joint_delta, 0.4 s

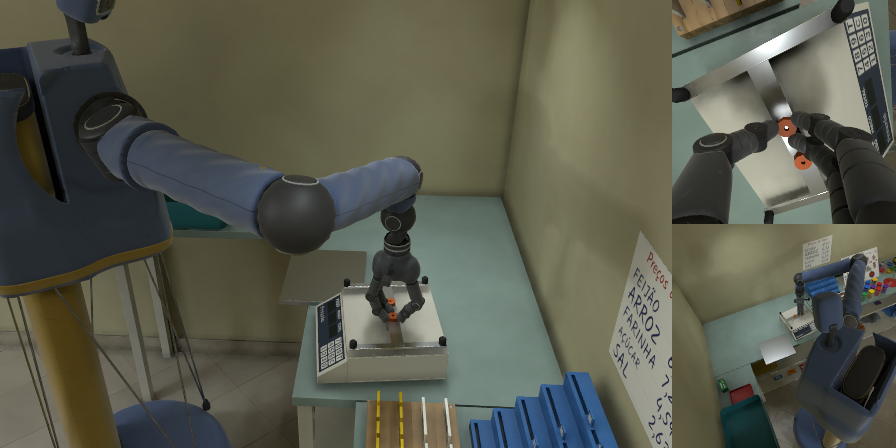R joints 112 75 -125 117 -75 -2 2, 582 -537 125, 1 0 -100, -61 79 0, 12, tips 0 -18 175, 15 18 177, -15 16 177. Torso joints 747. Base. Camera -79 -1553 1048, 39 78 -49, 89 -45 -1

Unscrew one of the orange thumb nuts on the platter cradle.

R501503506502494502542504t500498500i500502500m500503500 B500500500
